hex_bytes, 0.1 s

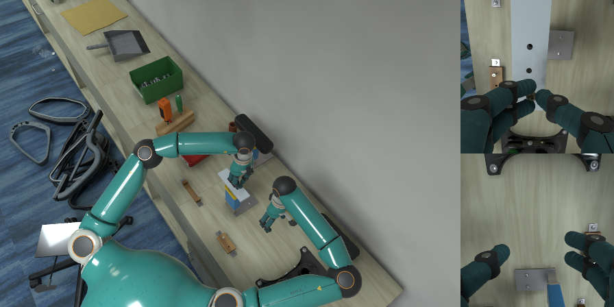R 176 1153 538, 0 100 0, -81 0 -59, 56, tips 0 -37 146, 12 36 146, -12 36 147. L 55 1100 668, 0 100 0, 82 0 58, 0, tips 0 7 146, 12 -9 147, -12 -9 147. Base. Camera 1355, 1 81 59, 100 -1 0

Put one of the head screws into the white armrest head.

8008008008008008008EC800800800800800800800800800800800800800800800FFF800800800800800800800800800800800800
